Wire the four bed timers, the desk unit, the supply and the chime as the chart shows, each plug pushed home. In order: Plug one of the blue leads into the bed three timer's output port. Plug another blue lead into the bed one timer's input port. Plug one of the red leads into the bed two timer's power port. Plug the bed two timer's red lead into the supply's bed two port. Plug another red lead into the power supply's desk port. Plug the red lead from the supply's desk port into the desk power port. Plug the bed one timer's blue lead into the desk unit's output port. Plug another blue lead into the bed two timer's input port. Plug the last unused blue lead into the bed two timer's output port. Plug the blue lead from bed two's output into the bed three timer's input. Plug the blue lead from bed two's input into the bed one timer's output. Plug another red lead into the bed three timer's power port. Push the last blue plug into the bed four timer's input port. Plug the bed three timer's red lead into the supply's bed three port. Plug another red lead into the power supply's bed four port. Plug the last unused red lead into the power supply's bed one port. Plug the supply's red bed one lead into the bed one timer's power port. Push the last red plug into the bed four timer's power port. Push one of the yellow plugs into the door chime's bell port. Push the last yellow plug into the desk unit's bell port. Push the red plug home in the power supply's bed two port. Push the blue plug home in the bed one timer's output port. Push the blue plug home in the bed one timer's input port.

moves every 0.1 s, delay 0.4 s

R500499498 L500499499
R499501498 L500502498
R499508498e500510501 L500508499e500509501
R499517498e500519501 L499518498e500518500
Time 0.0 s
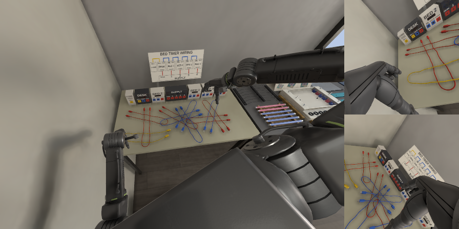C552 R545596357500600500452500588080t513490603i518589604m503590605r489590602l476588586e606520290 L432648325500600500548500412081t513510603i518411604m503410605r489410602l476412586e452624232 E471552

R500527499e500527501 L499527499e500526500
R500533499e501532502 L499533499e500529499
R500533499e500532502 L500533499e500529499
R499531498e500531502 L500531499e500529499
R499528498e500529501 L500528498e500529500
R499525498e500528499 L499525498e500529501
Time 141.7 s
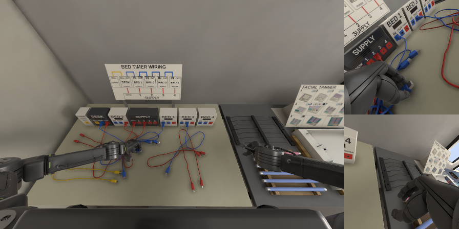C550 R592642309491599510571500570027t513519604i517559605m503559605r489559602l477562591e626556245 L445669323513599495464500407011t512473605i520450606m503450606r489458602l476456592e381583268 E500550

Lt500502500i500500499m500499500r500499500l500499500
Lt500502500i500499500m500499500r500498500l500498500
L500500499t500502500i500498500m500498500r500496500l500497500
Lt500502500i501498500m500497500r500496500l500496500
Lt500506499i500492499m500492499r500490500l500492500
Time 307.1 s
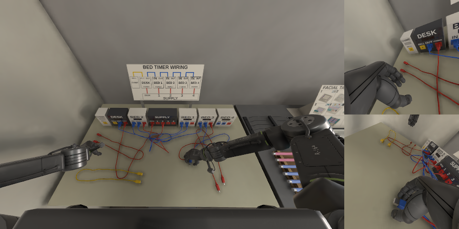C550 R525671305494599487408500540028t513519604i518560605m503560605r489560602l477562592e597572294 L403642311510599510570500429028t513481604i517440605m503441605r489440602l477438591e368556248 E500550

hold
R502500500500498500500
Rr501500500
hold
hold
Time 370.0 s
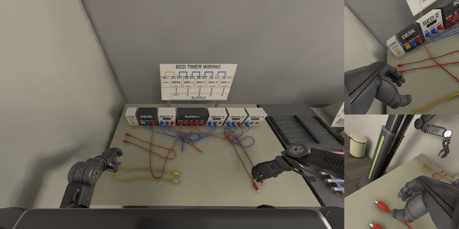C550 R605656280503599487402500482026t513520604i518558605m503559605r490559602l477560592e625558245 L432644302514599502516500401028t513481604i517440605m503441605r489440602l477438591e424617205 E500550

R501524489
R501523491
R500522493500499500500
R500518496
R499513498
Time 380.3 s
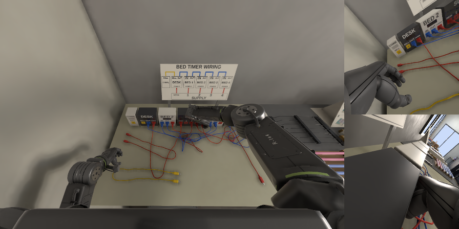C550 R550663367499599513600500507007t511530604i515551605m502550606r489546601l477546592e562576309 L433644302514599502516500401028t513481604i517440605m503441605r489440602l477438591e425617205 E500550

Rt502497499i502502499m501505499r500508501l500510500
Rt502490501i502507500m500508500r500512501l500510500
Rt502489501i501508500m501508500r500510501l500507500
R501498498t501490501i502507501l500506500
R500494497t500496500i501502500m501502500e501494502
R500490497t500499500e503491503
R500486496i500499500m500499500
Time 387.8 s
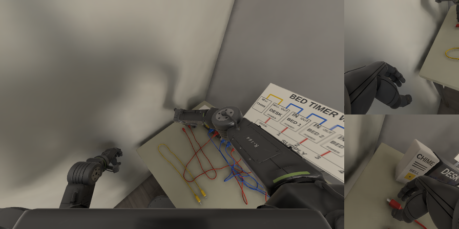C550 R529668368495599512595501531026t513520604i518559605m504559605r490559602l477560592e547580308 L433644301514599502516500401028t513481604i517440605m503441605r489440602l477438591e425616204 E500550

hold
hold
Rt500505500i500495500m500496500r500495500l500495500
hold
Ri500495500m500496500r500495500l500495500
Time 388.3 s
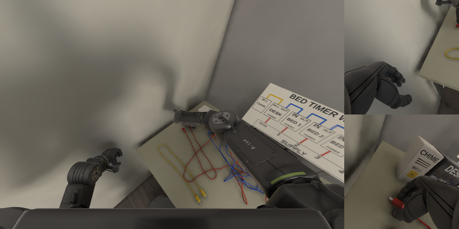C550 R529671369495599513595501531026t513520604i518559605m504559605r490559602l477560592e545582307 L433644301514599502516500401028t513481604i517440605m503441605r489440602l477438591e425616204 E500550

Rt500504500i500495500m500496500r500495500l500494500
Rt499503500i500495500m500496500r500495500l500494500
R501499499t499504500i500495500m500496500r500495500l500494500
Rt500504500i500494500m500496500r500495500l500494500
Rt500499500i500499500m500495500r500495500l500494500
Rt501507498i500496498m500499499l500498499
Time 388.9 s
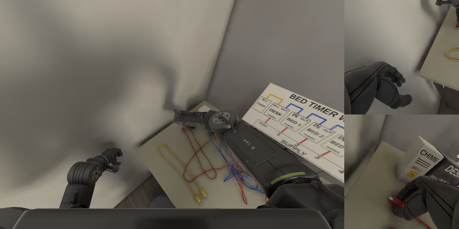C550 R529671369495599513595501531014t513526604i518552606m504553605r490552602l477553592e545582307 L433644301514599502516500401028t513481604i517440605m503441605r489440602l477438591e425616204 E500550

Rt502519493i499490496m500497498
Rt503529487i499486494m500496497
Rt503529486i499484493m500494497r501495498
Rt503528487i499483493m500493497l500499500
hold
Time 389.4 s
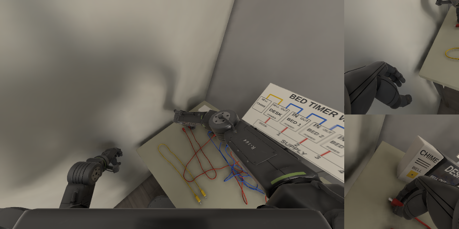C550 R529671369495599513595501531011t513526605i518549605m503550605r490546603l477545592e545582307 L432644301514599502516500401028t513481604i517440605m503441605r489440602l477438591e425616204 E500550

Rt503528487i498482493m501492497
Rr500496498
hold
hold
R500496499t502529486i496481492m500492496l500499500
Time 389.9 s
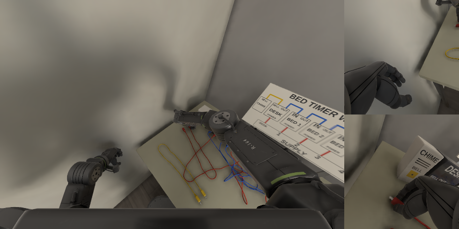C550 R529671369495599513595501531008t514529604i519550606m503550605r490545602l477546591e545582307 L433644301514599502516500401028t513481604i517440605m503441605r489440602l477438591e425616204 E500550

R500489499
R499478495500503500500
R497467487500508500500
R492462474500513500500
R486465459500518500500e507463511
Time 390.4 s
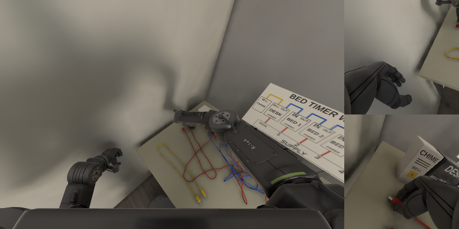C550 R529670369495599513595501531008t514529604i520550606m504550605r489545602l477545591e545582307 L433644301514599502516500401028t513481604i517440605m503441605r489440602l477438591e425616204 E500550

R484474452500518500500e496461510
R487484455500515499500e489469508
R492493467e490481504
R496497480
hold
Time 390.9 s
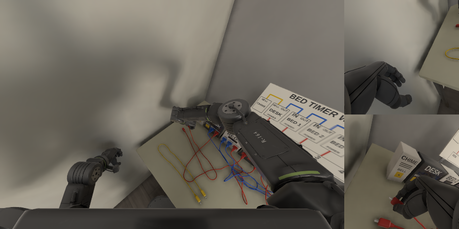C550 R525659360496599514598501518008t514529604i520550606m504550605r489545602l477544591e551573310 L432644301514599502516500401028t513481604i517440605m503441605r489440602l477438591e425616204 E500550

hold
hold
hold
hold
B500501494
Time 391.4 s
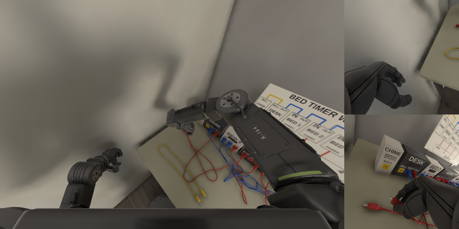C550 R523656350499599514600500507008t514529604i520549606m504550605r489545602l477544591e548565312 L433644301514599502516500401028t513481604i517440605m503441605r489440602l477438591e425616204 E500550

B500502485
B500504473
B500506463
B500507452
B499508443
B499510436
B500511430
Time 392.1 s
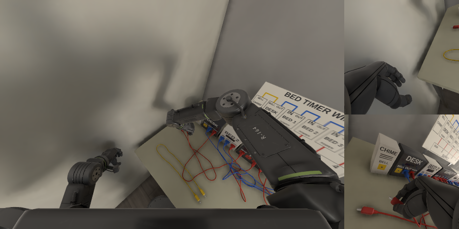C550 R523656350499599514600500507008t514529604i520549606m504550605r489545602l477544591e548565312 L433644301514599502516500401028t513481604i517440605m503441605r489440602l477438591e425616204 E500550

B500511424
R501500500 B500511420
B500512419
B500512419
B500512420
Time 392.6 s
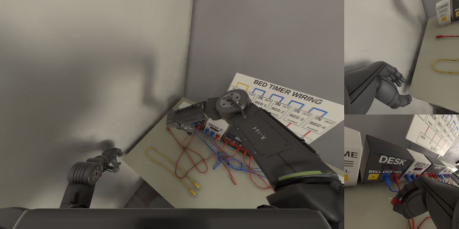C550 R522656350499599514600500507008t514529604i520550606m504550605r489545602l477544591e548565313 L432644301514599502516500401028t513481604i517440605m503441605r489440602l477438591e425616204 E500550

B500512423
B500511428
B500510434
B500508441
B499507450
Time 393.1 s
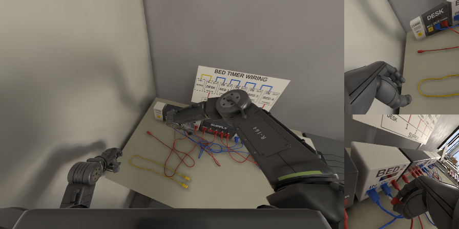C550 R523657350499599514600500507008t514529604i520550606m504550605r489545602l477544591e548565312 L433644301514599502516500401028t513481604i517440605m503441605r489440602l477438591e425616204 E500550

B499506460
B500505470
B500503481
B500501492
hold
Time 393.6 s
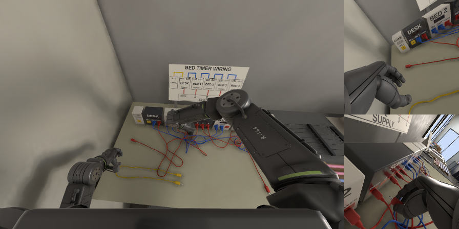C550 R523657350499599514600500507008t514529604i520550606m504550605r489545602l477544591e548565312 L433644301514599502516500401028t513481604i517440605m503441605r489440602l477438591e425616204 E500550

hold
R501501501
R500504503500501500500
R500508507500502500500
R500511510
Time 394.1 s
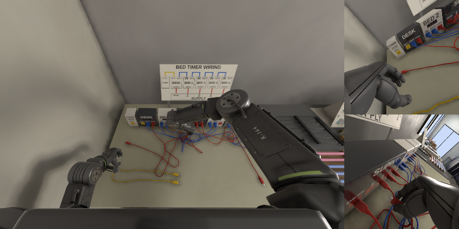C550 R523656350499599514600500507008t514529604i520550606m504550605r489545602l477544591e548565312 L433644301514599502516500401028t513481604i517440605m503441605r489440602l477438591e425616204 E500550

R500513516500502500500
R499513521501503500500
R499511522
R500507519e487521492
R501503515e492516494
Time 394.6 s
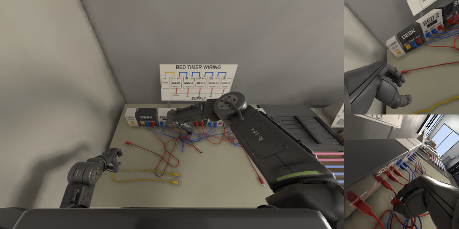C550 R523659352499599514600500506008t514529604i520550606m504550605r489545602l477544591e546568312 L433644301514599502516500401028t513481604i517440605m503441605r489440602l477438591e425616204 E500550

R502501510e496513495
R502500508e496509496
R501499506e497508497
hold
hold
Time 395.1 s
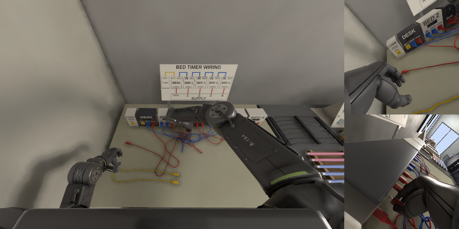C550 R522663360500599514600500503008t514529604i520550606m504550605r489545602l477544591e541576309 L433644301514599502516500401028t513481604i517440605m503441605r489440602l477438591e425616204 E500550

hold
hold
hold
R501499500
Rt503533482i496479490m500490496r501496498
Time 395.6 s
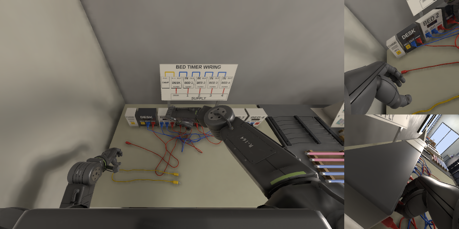C550 R522663363500599514600500503008t514529604i520550606m504550605r489545602l477544591e540578308 L433644301514599502516500401028t513481604i517440605m503441605r489440602l477438591e425616204 E500550

R501499503t504537478i496476488m500489495r501495498
R501499505t504538477
R501499507l500499500
R501499508t505538477i497475488m501489495
R502499508
R502499507e494508495
Re496506497
hold
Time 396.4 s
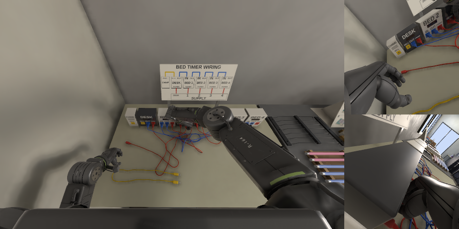C550 R522663364500599514600500503007t514529604i519549606m503549605r490545602l477544591e539579308 L433644301514599502516500401028t513481604i517440605m503441605r489440602l477438591e425616204 E500550

hold
hold
L502500501500501500500
L511500502500508500500
L531501504499524500500e488502512
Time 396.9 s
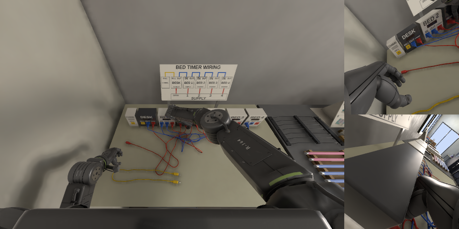C550 R522663366500599514600500503007t512529604i518549606m504549605r490545602l477544591e537581307 L433644302514599502516500401028t513481604i517440605m503441605r489440602l477438591e425617205 E500550

L550501503499541500500e480503520
L555501500500546500500e478503523
L542500498501537500500e481502518
L524500498e488501511
Le495500505
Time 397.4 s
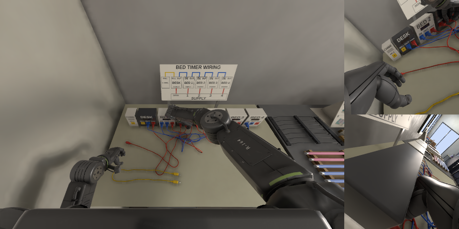C550 R522663366500599514600500503007t512529604i518549606m504549605r490545602l477544591e537581307 L437645302514599500503500400028t513481604i517440605m503441605r489440602l477438591e424617206 E500550

hold
hold
hold
hold
hold
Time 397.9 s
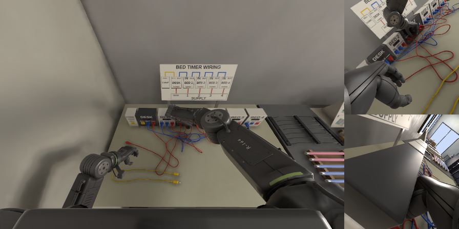C550 R522663366500599514600500503007t512529604i518549606m504549605r490545602l477544591e537581307 L450645302513599496466500406028t513481604i517440605m503441605r489440602l477438591e418617212 E500550

hold
L501499499
hold
hold
L501500500
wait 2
R501499501t506536480i498477489m500490495r500497498l500501501
R501500498t503520492i499490495m500497498r500504500l498507501
R502500498500500500500t501499499i500504498m500506499r500508500l499512501
R502499498t501491501i500509499m500509500r499513501l500514500
Rt501489500i500509499m500509500r500511500
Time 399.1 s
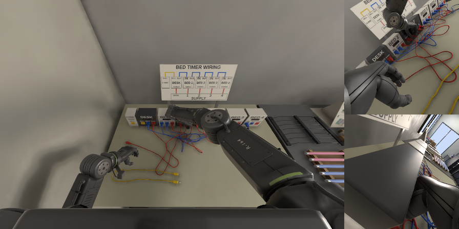C550 R522663366500599514600500503007t512529604i518549606m504549605r490545602l477544591e537581307 L450644301513599496465500406028t513481604i517440605m503441605r489440602l477438591e418617212 E500550

R502498498t501490501m500510501l501506499e501495501
R502495497t500496500i500502500m500509501e502491503
R502491497t500500501m499508501l500502500e504487506
R502487497t500502500m499506501l500501500e505482508
R501483495m499502501e509477508
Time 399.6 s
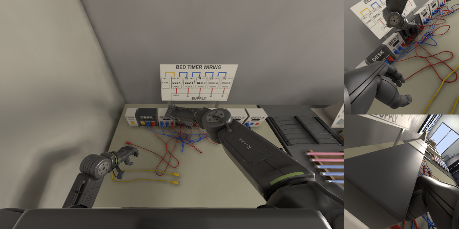C550 R522663365500599514600500503019t513523604i518557605m504553604r489557603l476558592e538580307 L450645301513599495465500406028t513481604i517440605m503441605r489440602l477438591e418617211 E500550

R501478488m500497500e512469511
R501475481e516464511
R502479479m501496500e514468509
R502487481e510477505
R502494487
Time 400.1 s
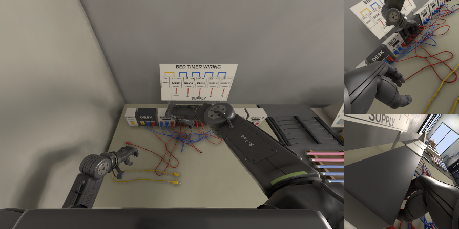C550 R522659364500599514600500503028t513520605i518559605m503563605r489559602l477561592e540575309 L450644301513599495465500406028t513481604i517440605m503441605r489440602l477438591e418617211 E500550

R501497492
hold
hold
hold
hold
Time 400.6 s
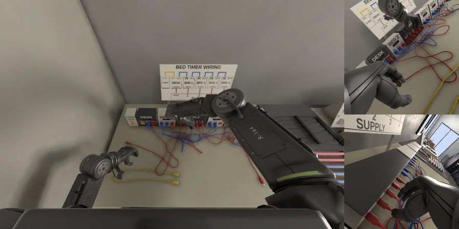C550 R523652358500599514600500503026t513520604i518559605m504559605r489559602l477561592e545564312 L450644301513599495465500406028t513481604i517440605m503441605r489440602l477438591e418617211 E500550

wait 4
B500500502
B499499509
R501499499 B497498521
R501499499 B495497533
B494496543
B493495552
